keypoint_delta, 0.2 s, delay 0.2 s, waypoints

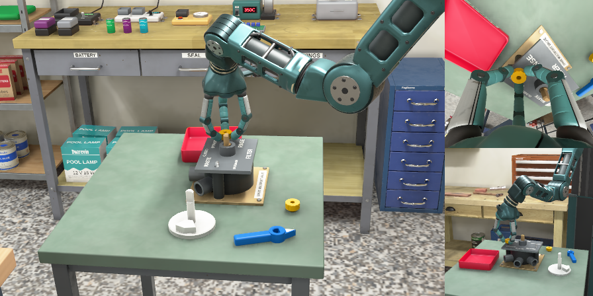R -14 524 1194, 0 100 0, 10 0 -100, 23, tips 0 -19 152, 16 9 153, -19 11 152. Base. Camera 1485, -2 43 90, 100 4 0

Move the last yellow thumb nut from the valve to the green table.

R500497500502501484498501516t500511495i488493493m514492493 B500500501
